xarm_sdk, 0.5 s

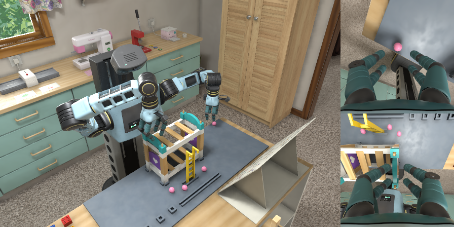R 401 -121 272, 0 3 -100, 1 -100 -3, 25, tips 19 -21 131, 19 21 131, -19 21 131, -19 -21 131. L 298 352 76, 0 0 -100, 49 -87 0, 51, tips 19 34 131, 19 -33 131, -19 -33 131, -19 33 131. Base. Camera 1069 -591 923, -63 53 -57, 66 75 -4
right.set_servo_cartesian([400.9, -121.2, 271.9, -178.4, 0.0, 0.3])
right.set_gripper_position(193)
right.move_thumb(18.8, -20.7, 130.8)
right.move_index(18.6, 20.8, 130.6)
right.move_middle(-18.6, 21.1, 131.2)
right.move_ring(-18.6, -21.2, 130.9)
left.set_servo_cartesian([298.3, 351.8, 75.7, 179.9, -0.1, 29.5])
left.set_gripper_position(385)
left.move_thumb(18.6, 33.7, 130.9)
left.move_index(18.6, -33.1, 131.1)
left.move_middle(-18.6, -33.2, 131.1)
left.move_ring(-18.6, 33.3, 131.3)
base.move(0.0, 0.0, 0.0)

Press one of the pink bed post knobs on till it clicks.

right.set_servo_cartesian([409.9, -260.7, 214.3, -180.2, 0.1, 0.3])
right.set_gripper_position(195)
right.move_index(18.6, 20.6, 130.5)
right.move_middle(-18.6, 21.2, 131.1)
right.move_ring(-18.6, -21.3, 130.9)
left.set_servo_cartesian([298.3, 351.4, 76.0, 180.0, -0.2, 29.4])
left.set_gripper_position(387)
left.move_thumb(18.6, 33.9, 130.9)
left.move_index(18.6, -33.4, 131.1)
left.move_ring(-18.6, 34.0, 131.3)
base.move(0.2, 0.0, 0.0)
